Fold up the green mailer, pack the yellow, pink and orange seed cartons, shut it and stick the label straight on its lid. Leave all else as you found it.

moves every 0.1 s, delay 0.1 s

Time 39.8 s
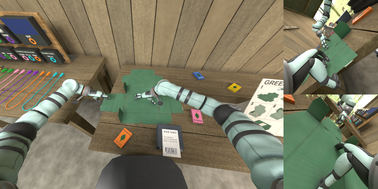C553 R506641338498600501404498529081t513469589i518610590m503610591e586589287 L436639338532595502405532494028t513489591i513432591m505463562e391590269 E500544

L515502500500500498500
Rt500501501 L511491499
Rm500492506 L505482500
L502480500e492490501
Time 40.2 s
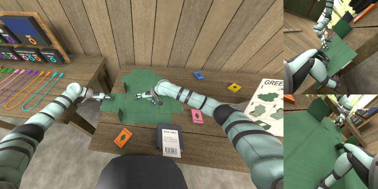C553 R506641338498600501404498529081t513469589i518610590m504610591e586589287 L441641338537593502407538494028t513489591i513432591m505463562e394593268 E500544

L502479500500500499500
L503479500500500494500
Rt501501501 L506480500501500489500t499500499
L511480500501500490500
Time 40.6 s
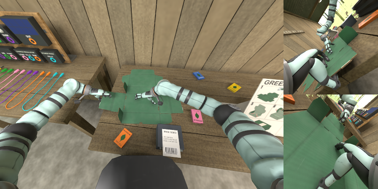C553 R506641338498600501404498529081t513469589i518610590m504611591e586589287 L442632338541591503409541495029t513489591i513432591m505463562e390590268 E500544

Rm500492505 L515481500500500494500t500500499
Rt501501500 L521484500
L525486499
L523481499
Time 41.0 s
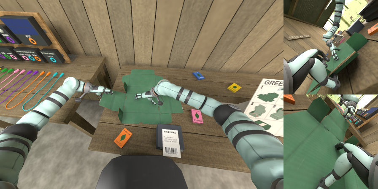C553 R506641338498600501404498529081t514469588i518610590m504610591e586589287 L451623337550587503413550495028t513489590i513432591m505463562e391591268 E500544

Rt502501501 L520476499
L521475500
Rt503500501 L523476500
L526480499e504493510
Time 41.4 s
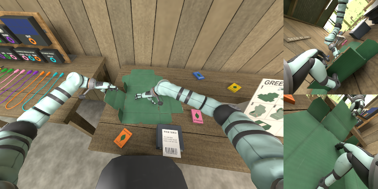C553 R506641338498600501404498529081t514469588i518610590m504610590e586589287 L459614337549587503413550495028t513489590i513432591m505463562e391588270 E500544

L530485499e507496511
Rt502501501 L539492499e514502514
L547500499e521506516
Rm500493506 L545508499500500504500
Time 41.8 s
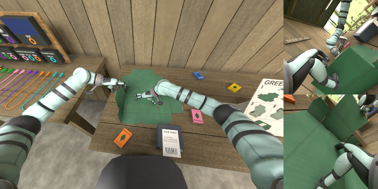C553 R506641338498600501404498529081t515469589i518610590m504610590e586589287 L473608337549587503413550495028t513489590i513432591m505463562e394587275 E500544

L539516499500500509500
Rt501501501 L530523500499500511500
L519523500499500510500m500502500
L497504501500500506500m500502500
